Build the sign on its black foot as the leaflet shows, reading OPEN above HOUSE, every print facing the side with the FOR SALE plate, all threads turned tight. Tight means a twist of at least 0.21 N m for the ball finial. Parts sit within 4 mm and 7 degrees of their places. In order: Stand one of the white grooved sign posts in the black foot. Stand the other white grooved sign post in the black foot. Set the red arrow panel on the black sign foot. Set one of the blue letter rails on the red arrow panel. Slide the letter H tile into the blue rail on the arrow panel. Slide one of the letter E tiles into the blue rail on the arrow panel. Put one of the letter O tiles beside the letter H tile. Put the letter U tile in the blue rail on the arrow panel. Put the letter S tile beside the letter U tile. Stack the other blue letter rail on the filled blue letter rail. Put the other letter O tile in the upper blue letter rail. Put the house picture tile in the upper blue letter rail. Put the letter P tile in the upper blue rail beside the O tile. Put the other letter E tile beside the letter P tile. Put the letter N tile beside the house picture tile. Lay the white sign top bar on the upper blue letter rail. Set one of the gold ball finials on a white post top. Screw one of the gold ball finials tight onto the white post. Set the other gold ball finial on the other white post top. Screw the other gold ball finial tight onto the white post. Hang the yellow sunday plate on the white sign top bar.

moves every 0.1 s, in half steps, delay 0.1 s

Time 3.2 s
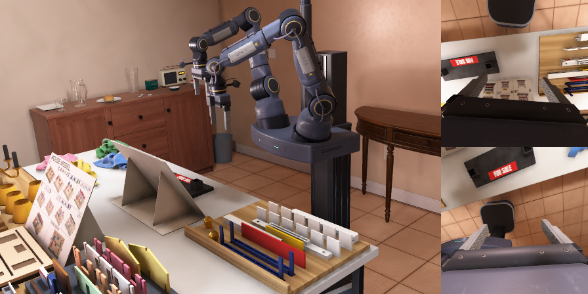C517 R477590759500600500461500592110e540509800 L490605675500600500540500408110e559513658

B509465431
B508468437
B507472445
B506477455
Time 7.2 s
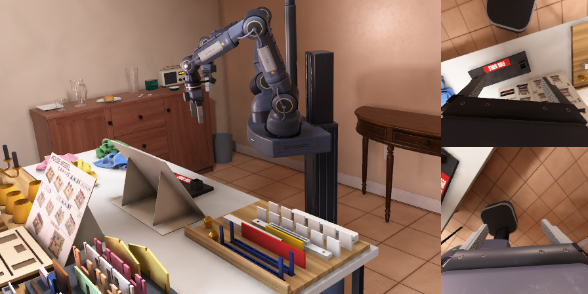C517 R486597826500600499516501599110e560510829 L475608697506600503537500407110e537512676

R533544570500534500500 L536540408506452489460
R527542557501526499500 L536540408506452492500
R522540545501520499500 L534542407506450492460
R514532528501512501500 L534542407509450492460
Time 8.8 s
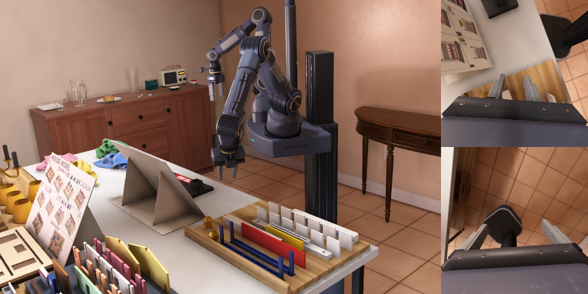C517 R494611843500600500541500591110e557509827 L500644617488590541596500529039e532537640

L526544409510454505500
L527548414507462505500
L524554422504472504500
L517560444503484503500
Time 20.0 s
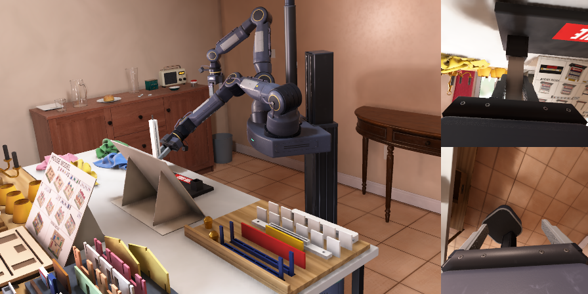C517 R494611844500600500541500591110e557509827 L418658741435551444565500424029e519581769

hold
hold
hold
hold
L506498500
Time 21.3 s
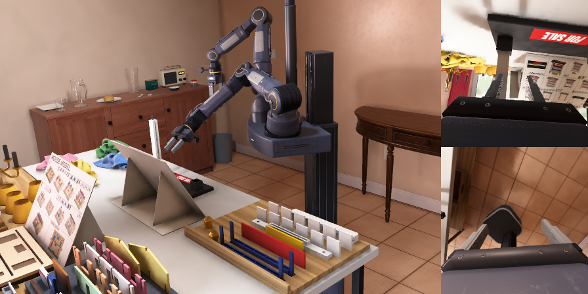C517 R494611844500600500541500591110e557509827 L438650741441553440572501430045e533569774

L580502419516450488500
L576504420519442488500
L573506426520438490500
L573506428522436491500
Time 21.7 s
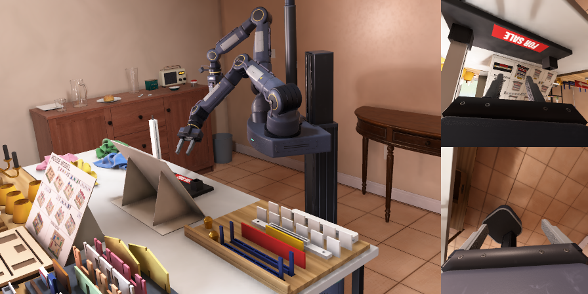C517 R494611844500600500541500591110e557509827 L454651724472566430593501463045e527558768

L570506431523436493500
L567504434523438495494
L567504437524438500500
L567504440524436503500
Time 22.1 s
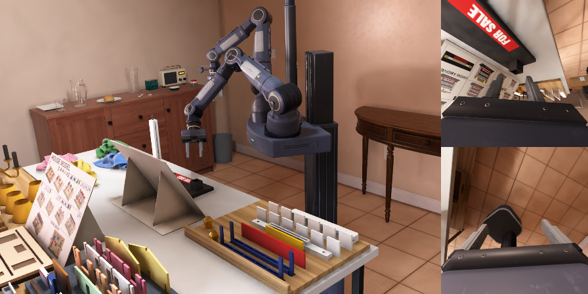C517 R494611844500600500541500591110e557509827 L468652710506578438600500510045e518549756

L564504439524438505500
L562504441521440508500
L561502442521440511500
L558502442519438512500
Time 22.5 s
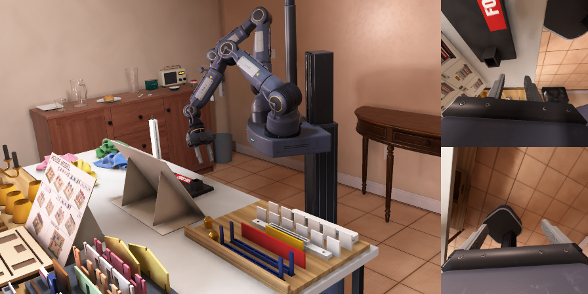C517 R494611844500600500541500591110e557509827 L482653698525588460584501554039e511540741

L558502442518438514500
L557504440516438518500
L554502440515438519500
L552502442512440519500
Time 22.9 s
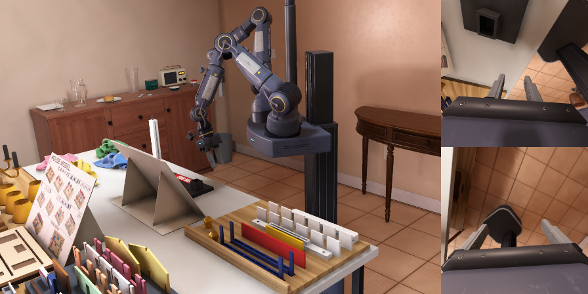C517 R494611844500600500541500591110e557509827 L493654685527595484551500586039e508532723

L553502439509440522500
L551502437506438524500
L551502437503438524500e521468386
L550502436502440523500
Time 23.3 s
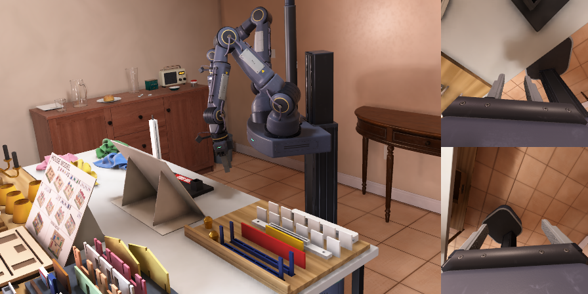C517 R494611844500600500541500591110e557509827 L504655672514599499507500600039e510524700

L548500434499440523500
L550500433495438524500
L550500433492438524500
L547502436491444519500
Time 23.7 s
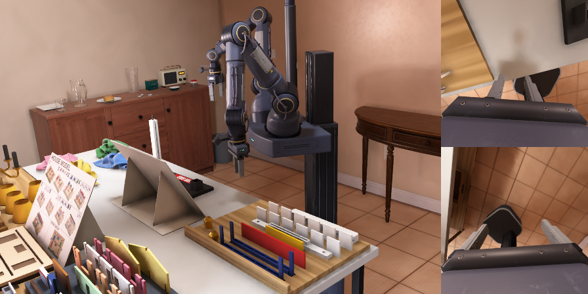C517 R494611843500600500541500591110e557509827 L515655658496600499461500592039e522520674

L541500444491452514500
L538500449491458514500
L533500453489462512500
L538498449488458511500e578508443
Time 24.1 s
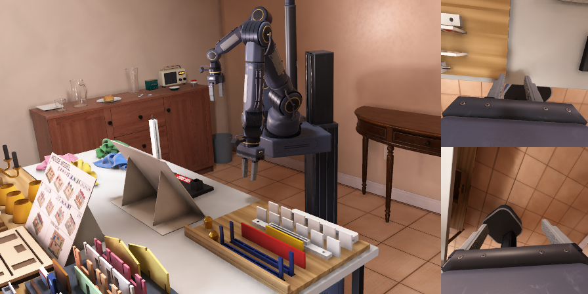C517 R494611843500600500541500591110e557509827 L522655646488599489433500574039e540520655

L538498449488456511500e569510457
L539498445487454512500e561512463
L550500433481446512500e554514467
L556500428478440509500e540516472
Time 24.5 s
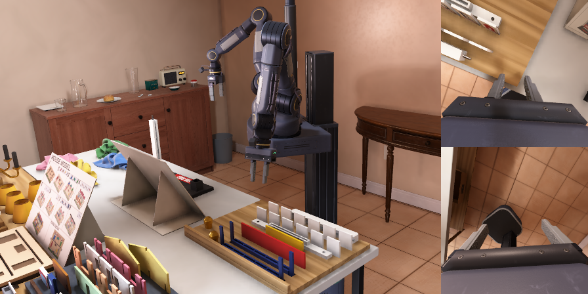C517 R494611843500600500541500591110e557509827 L531655633487595473411500545039e554522647

L557498429478438506500e525516477
L560498429477438505500e511516479
L562498428476440503500e500518479
L563498429476440500500
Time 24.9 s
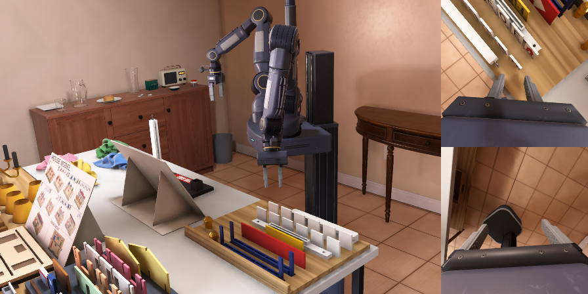C517 R494611843500600500541500591110e557509827 L544655618500589454400500501039e557526642

L564498428476438497500
L567498428478440493500
L572498424478442490500
L573504423481448491500
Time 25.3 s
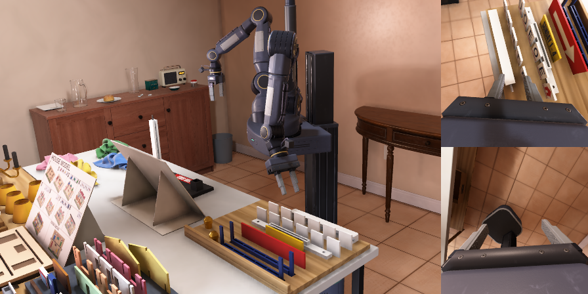C517 R494611843500600500541500591110e557509827 L558654601526580445410500457039e554531637

L572512424488462492500
L561524434492476494500
L545538451494488497500
L524544473499496499500
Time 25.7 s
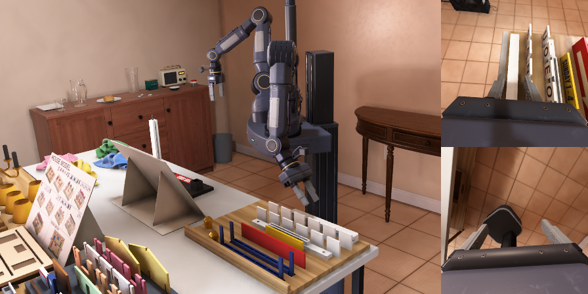C517 R494611843500600500541500591110e557509827 L571660587541574447421500439039e553539630

L509536489
L501522499
L500508503
hold
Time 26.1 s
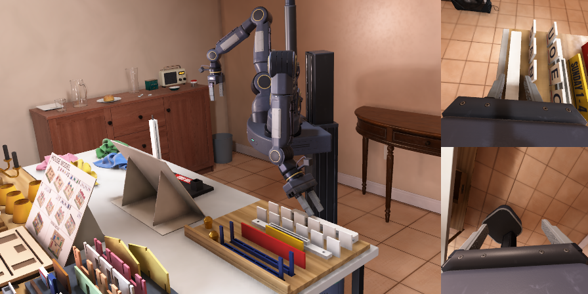C517 R494611843500600500541500591110e557509827 L572666586541574447421500439039e553545627

hold
hold
hold
L500498503
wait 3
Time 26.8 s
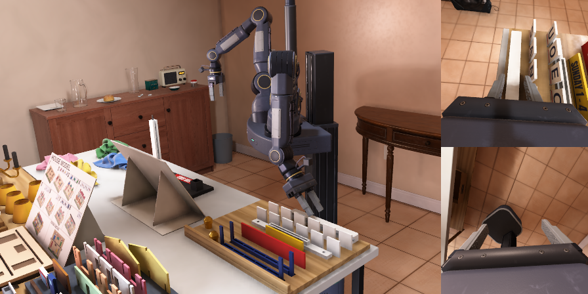C517 R494611843500600500541500591110e557509827 L572666586541574447421500439039e553545627

L501506501e509508495
L501514504e515514489
L503522503e518524484
L501530501e522532480
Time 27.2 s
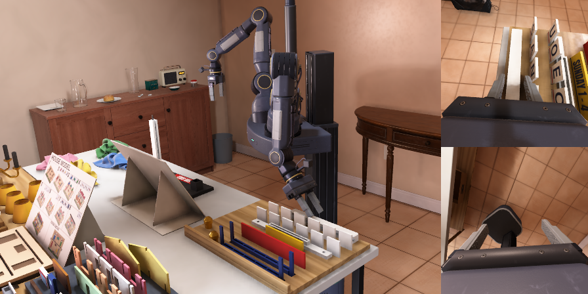C517 R494611843500600500541500591110e557509827 L572668586541574447421500439039e555547625

L501534501e527536479
L501532501e526536481
L501524501e525526486
L500516503e517520490
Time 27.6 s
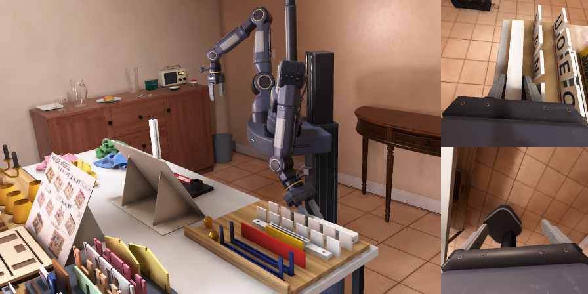C517 R494611843500600500541500591110e557509827 L572675586541574447421501439039e561555621

hold
L501502501
hold
L501500501499498501460
hold
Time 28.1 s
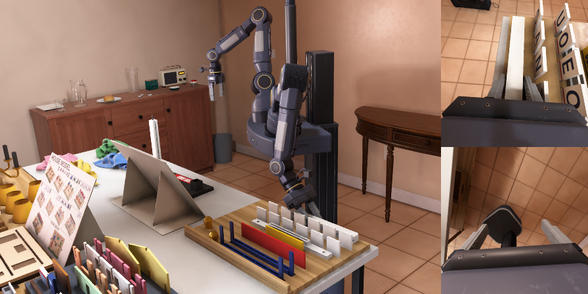C517 R494611843500600500541500591110e557509827 L572676586541574447421500439039e562556620

L500498500500500500500
hold
hold
hold
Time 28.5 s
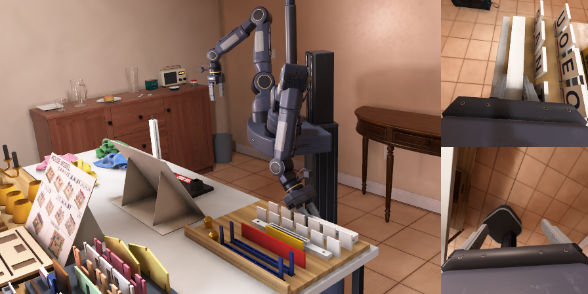C517 R494611843500600500541500591110e557509827 L572676586541574447421500438030e562556620

L501494501
L501484501
L501470501
L500456503
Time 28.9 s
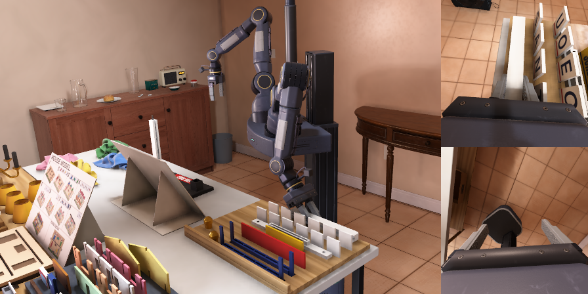C517 R494611843500600500541500591110e557509827 L572673586541574447421500439029e562553622

L498440504
L494424505
L479422522500502500500
L455438546504504502500
